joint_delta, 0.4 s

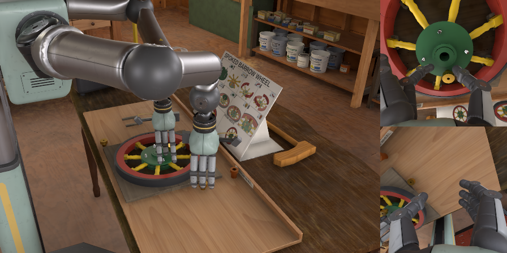R joints 112 69 -127 123 -72 -3 -100, 405 -363 929, 1 0 -100, -49 -87 0, 64, tips 0 -42 145, 23 40 146, 0 40 146, -23 40 147. L joints 85 0 -111 96 -70 -8 80, 400 -54 838, 0 0 -100, 27 96 0, 37, tips 0 27 145, 23 -102 129, 0 -27 147, -23 -100 131. Torso joints 778. Base. Camera 20 -1168 1587, 34 80 -49, 92 -40 0

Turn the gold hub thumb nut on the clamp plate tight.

R510501505504489508504499t500499500i500500500m500500500r500500500 L522501492463512535464498t500499500i500501500m500502500r500497497 T492 B500500500
